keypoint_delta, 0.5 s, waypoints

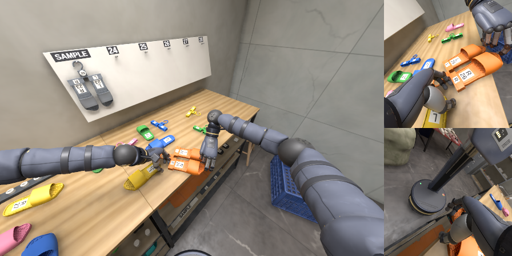R 86 530 373, -7 100 1, -19 0 -98, 54, tips 13 13 124, 23 83 126, 2 80 125, -10 40 66, -21 39 59. L -135 526 352, 23 97 -6, -28 0 -96, 32, tips 15 -24 125, 27 -73 126, 6 -70 125, -10 -40 66, -21 -39 60. Base. Head -6 40. Camera 543, 0 64 77, 100 0 0

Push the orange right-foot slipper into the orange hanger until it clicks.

R516502496489498514484498496t495495500i501500500m502506501r500500500l500500500 L503502501499499494503499502t500500500i500500500m501500500r500500500l500500500 B500500501
